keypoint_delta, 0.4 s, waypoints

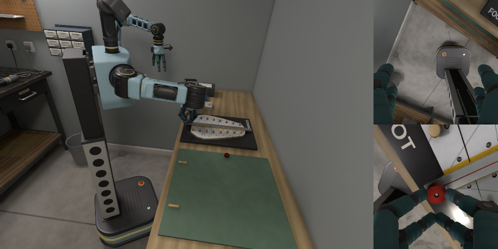R 32 619 1014, -3 100 -8, 84 -2 -55, 20, tips 19 -17 130, 19 19 131, -19 6 127, -19 -6 127. L -161 386 1293, 0 100 0, 40 0 -92, 112, tips 19 66 131, 19 -66 131, -19 -66 131, -19 66 131. Base. Camera 678, 3 54 84, 100 -5 0

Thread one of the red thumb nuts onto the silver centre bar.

R499501509523499521451500515t500514495i500475489m500492496r500508496 L500500500 B500500500
